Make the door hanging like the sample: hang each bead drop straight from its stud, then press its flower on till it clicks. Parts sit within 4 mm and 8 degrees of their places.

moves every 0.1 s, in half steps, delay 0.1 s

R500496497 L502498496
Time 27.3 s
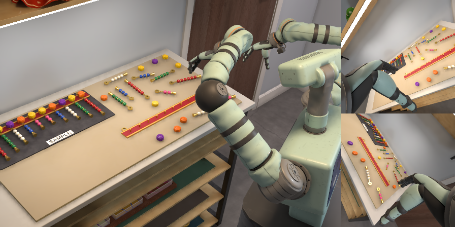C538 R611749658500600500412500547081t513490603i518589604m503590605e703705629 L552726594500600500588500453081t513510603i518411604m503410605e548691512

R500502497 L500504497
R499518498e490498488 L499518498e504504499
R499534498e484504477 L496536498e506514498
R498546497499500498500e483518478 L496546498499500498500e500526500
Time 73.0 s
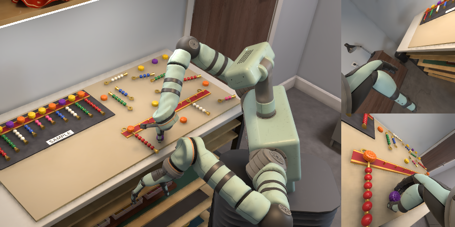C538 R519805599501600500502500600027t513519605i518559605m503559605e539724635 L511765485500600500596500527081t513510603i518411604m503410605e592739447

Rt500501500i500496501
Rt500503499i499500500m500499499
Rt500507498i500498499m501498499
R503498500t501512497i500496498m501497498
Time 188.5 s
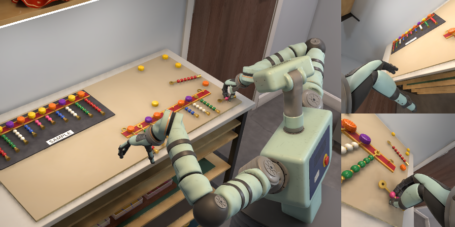C538 R593805674500600500447500585013t513527605i517553605m503551606e673738677 L499765526500600500597500475081t513510603i518411604m503410605e550739452

Ri500495500
Rt500509497i500497499m500495498
Rt501517495i500495497m500493498
Rt502521493i500492496m501492497
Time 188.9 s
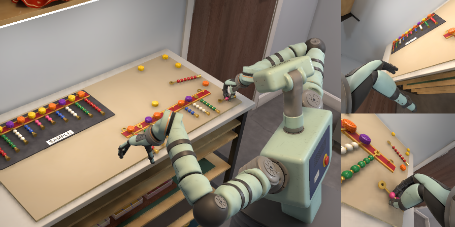C538 R593805674500600500447500585012t513526604i518551606m503550605e673738677 L499765526500600500597500475081t513510603i518411604m503410605e550739452

Rt502519494m501492497
Rt501518494i499490497
hold
hold
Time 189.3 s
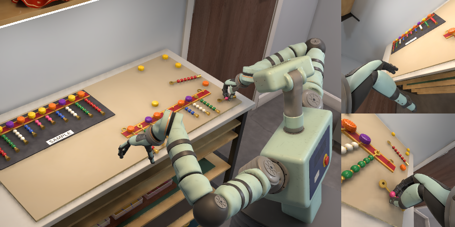C538 R593805674500600500447500585010t514529605i518552605m504551606e673738677 L499765526500600500597500475081t513510603i518411604m503410605e550739452

R500498500
hold
hold
R498470497
R490444490500506500500
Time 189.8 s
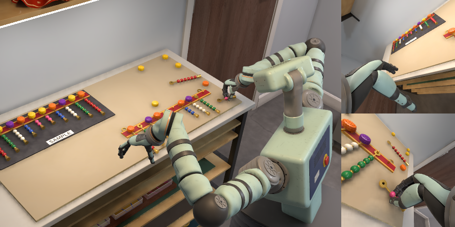C538 R592804674500600500447500585010t513528605i517552605m504550606e673738677 L499765526500600500597500475081t513510603i518411604m503410605e550739452

R463442473500526500500
R435456457500548500500e364434491
R415472445500560500500e329434473
R406482440500564500500
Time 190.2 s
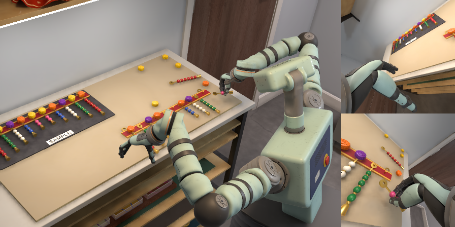C538 R584794669500600500465500594010t513528605i517552605m504550606e658730676 L500765526500600500597500476081t513510603i518411604m503410605e550739452

R405490435500566500500
R408496436501566502500
R408500436501564502500
R409504437501564502500t500517494m500491496
